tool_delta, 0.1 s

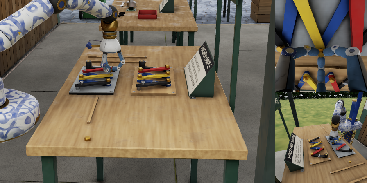R -118 587 1915, 0 100 0, 48 0 88, 13, tips 0 -15 132, 13 7 132, -12 7 132. Base. Camera 1491, 0 34 94, 100 0 0

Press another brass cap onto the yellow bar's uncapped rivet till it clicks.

R500500504500500500487t500520484i476484473m526487475 B500500500
